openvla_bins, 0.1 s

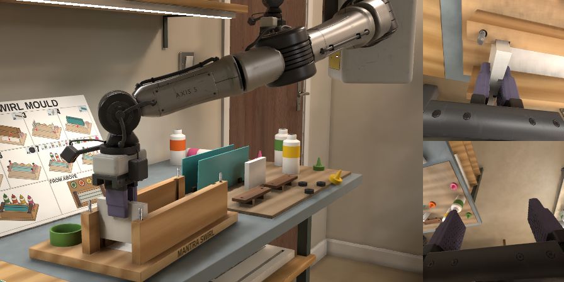R 222 -347 2068, 0 99 16, 56 -14 82, 94. L -160 120 1007, 0 99 17, 45 -15 88, 14. Base. Camera 388, 0 -99 -16

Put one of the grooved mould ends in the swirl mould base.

128 128 128 128 128 128 255 128 133 129 128 128 128 76 128 128 128
